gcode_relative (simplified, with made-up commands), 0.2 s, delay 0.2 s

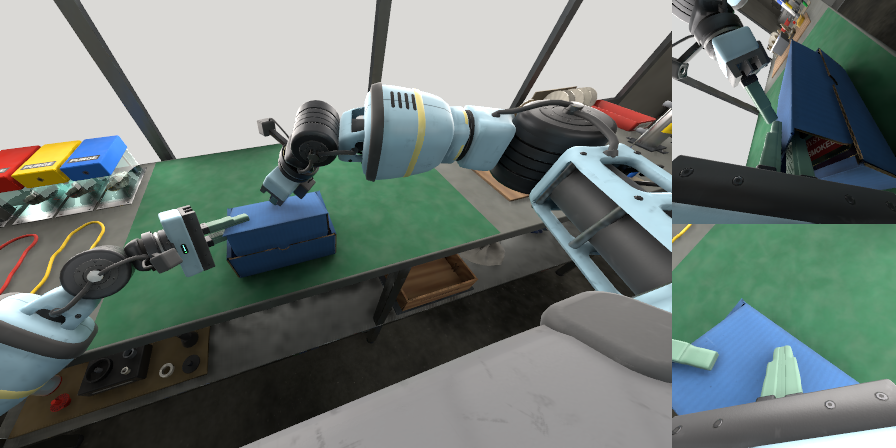R 609 -8 885, 38 41 -83, 74 -67 1, 0. L 553 63 887, 37 -91 -20, -37 6 -93, 8. Base. Camera 215 -24 1221, 63 -20 -75, -30 -95 0

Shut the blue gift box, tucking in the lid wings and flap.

T2 G91 G1 X-0.4 Y-0.3 Z-0.2 A-0.2 B-0.2 C0.0 S21.6
